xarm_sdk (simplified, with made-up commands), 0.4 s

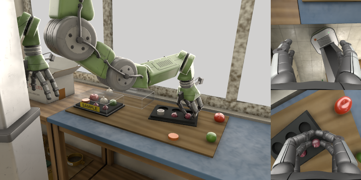R 409 -572 49, 24 -25 -94, -78 -63 -3, 0, tips 18 -9 143, 18 6 142, -18 18 146, -18 -19 146. L 314 46 159, 1 -5 -100, -50 -86 3, 126, tips 18 74 147, 18 -74 147, -18 -74 147, -18 74 147. Base. Camera -479 -357 455, 94 4 -33, 4 -100 2
right.set_servo_cartesian([409.3, -572.2, 49.2, -178.0, -20.6, -51.6])
right.set_gripper_position(0)
right.move_thumb(18.4, -8.8, 142.7)
right.move_index(18.4, 5.7, 141.6)
right.move_middle(-18.4, 17.9, 146.5)
right.move_ring(-18.4, -18.9, 146.0)
left.set_servo_cartesian([314.0, 46.5, 159.1, 178.1, -1.9, -30.2])
left.set_gripper_position(850)
left.move_thumb(18.4, 74.0, 146.6)
left.move_index(18.4, -74.1, 146.5)
left.move_middle(-18.4, -74.1, 146.5)
left.move_ring(-18.4, 74.1, 146.5)
base.move(0.0, 0.0, 0.0)

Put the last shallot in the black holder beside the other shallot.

right.set_servo_cartesian([409.3, -572.1, 49.1, -178.1, -20.6, -51.6])
right.set_gripper_position(227)
right.move_thumb(18.4, -24.7, 146.9)
right.move_index(18.4, 24.4, 146.8)
right.move_middle(-18.4, 26.3, 146.8)
right.move_ring(-18.4, -25.9, 147.0)
left.set_servo_cartesian([314.2, 46.4, 159.0, 178.0, -2.0, -30.2])
base.move(-0.1, 0.1, 0.0)
